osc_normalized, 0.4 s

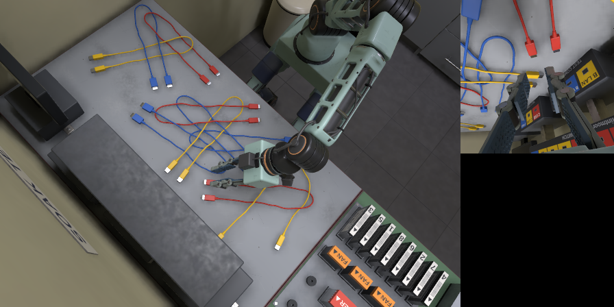R 630 115 906, 39 -43 -82, 75 67 0, 27. Base. Camera 851 229 1786, -31 -15 -94, -69 71 12

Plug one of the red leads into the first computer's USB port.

[0.002, -0.010, -0.210, 0.000, 0.000, -0.034, 0.67, 0.000, 0.000, 0.000]
